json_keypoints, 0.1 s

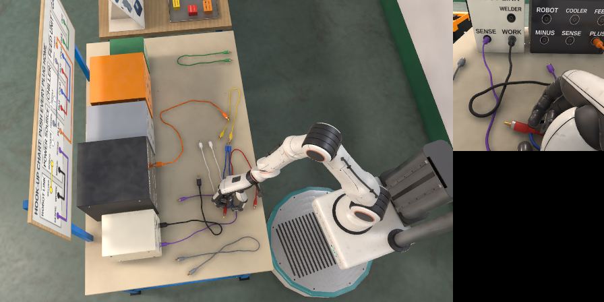R 513 -218 1, 27 46 -85, 87 -50 1, 11, tips 24 41 155, 26 86 151, 9 61 104, -14 57 90, -31 56 80. Base. Camera 693 146 1683, -15 -35 -93, -94 33 3
{"arm": {"points": [479.7, -273.2, 102.6, 499.0, -210.3, 0.9, 526.2, -225.9, 1.3], "thumb": [24.5, 41.3, 154.8], "index": [26.0, 86.4, 150.7], "middle": [8.7, 61.5, 104.3], "ring": [-13.8, 56.9, 89.6], "little": [-30.7, 56.2, 80.4]}, "base": [0.0, 0.0, 0.000]}

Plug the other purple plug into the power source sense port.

{"arm": {"points": [479.6, -269.0, 95.6, 494.3, -204.0, -6.0, 527.6, -223.0, -6.1], "thumb": [24.5, 42.3, 154.8], "index": [22.0, 101.4, 159.7], "middle": [8.4, 62.4, 104.9], "ring": [-13.9, 57.1, 91.8], "little": [-30.4, 56.2, 82.0]}, "base": [0.0, 0.1, 0.000]}
